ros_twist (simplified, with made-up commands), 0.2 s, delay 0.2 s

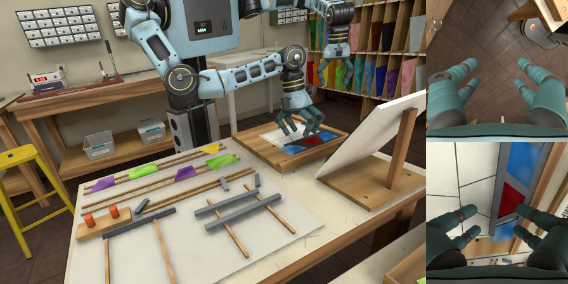R 459 24 894, 21 -3 -98, 97 -8 21, 51, tips 19 -34 117, 19 33 117, -19 33 117, -19 -33 117. L 396 333 979, 0 0 -100, -86 -51 0, 58, tips 19 37 131, 19 -37 131, -19 -37 131, -19 37 131. Base. Camera 818 -554 1211, -74 52 -43, 62 77 -13

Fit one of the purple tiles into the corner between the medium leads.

right_twist: {linear: {x: -0.128, y: -0.243, z: 0.013}, angular: {x: -0.14, y: 0.17, z: 1.33}}
right_gripper: {position: 0.053}
right_thumb: {thumb_x: 0.000, thumb_y: 0.000, thumb_z: 0.000}
right_index: {index_x: 0.000, index_y: 0.000, index_z: 0.000}
right_middle: {middle_x: 0.000, middle_y: 0.000, middle_z: 0.000}
right_ring: {ring_x: 0.000, ring_y: 0.000, ring_z: 0.000}
left_twist: {linear: {x: 0.000, y: -0.002, z: 0.001}, angular: {x: 0.00, y: 0.00, z: 0.00}}
left_gripper: {position: 0.058}
left_thumb: {thumb_x: 0.000, thumb_y: 0.000, thumb_z: 0.000}
left_index: {index_x: 0.000, index_y: 0.000, index_z: 0.000}
left_middle: {middle_x: 0.000, middle_y: 0.000, middle_z: 0.000}
left_ring: {ring_x: 0.000, ring_y: 0.000, ring_z: 0.000}
cmd_vel: {linear: {x: 0.000, y: 0.000}, angular: {z: 0.00}}
